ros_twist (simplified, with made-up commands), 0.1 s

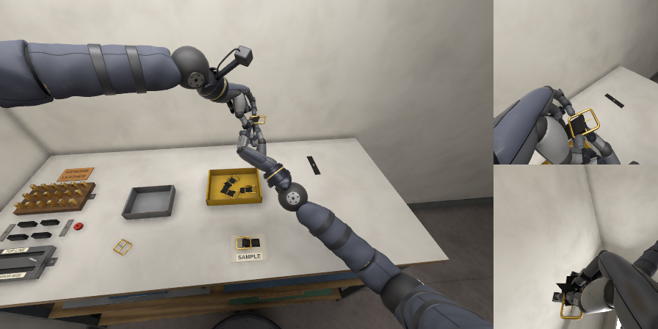R 581 -15 309, 82 -1 57, 4 100 -4, 0, tips 14 38 125, 17 51 126, 7 44 66, -10 42 59, -21 40 53. L 589 -18 319, -12 -45 -88, -97 24 1, 21, tips 17 -21 107, 17 -70 108, 6 -45 63, -10 -43 57, -22 -42 51. Base. Head 0 46. Camera 131 0 621, 69 0 -72, 0 -100 0

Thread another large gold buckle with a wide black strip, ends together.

right_twist: {linear: {x: 0.000, y: 0.000, z: 0.000}, angular: {x: 0.00, y: 0.00, z: 0.00}}
right_gripper: {position: 0.001}
right_thumb: {thumb_x: 0.000, thumb_y: 0.000, thumb_z: 0.000}
right_index: {index_x: 0.000, index_y: 0.000, index_z: 0.000}
right_middle: {middle_x: 0.000, middle_y: -0.004, middle_z: 0.012}
right_ring: {ring_x: 0.000, ring_y: -0.001, ring_z: 0.012}
right_little: {little_x: -0.003, little_y: -0.004, little_z: 0.013}
left_twist: {linear: {x: 0.000, y: 0.000, z: 0.000}, angular: {x: 0.00, y: 0.00, z: 0.00}}
left_gripper: {position: 0.006}
left_thumb: {thumb_x: 0.000, thumb_y: 0.000, thumb_z: 0.000}
left_index: {index_x: 0.000, index_y: 0.000, index_z: 0.000}
left_middle: {middle_x: 0.000, middle_y: 0.000, middle_z: 0.000}
left_ring: {ring_x: 0.000, ring_y: 0.000, ring_z: 0.000}
left_little: {little_x: 0.000, little_y: 0.000, little_z: 0.000}
cmd_vel: {linear: {x: 0.000, y: 0.000}, angular: {z: 0.00}}
head: {pan: 0.00, tilt: 0.00}
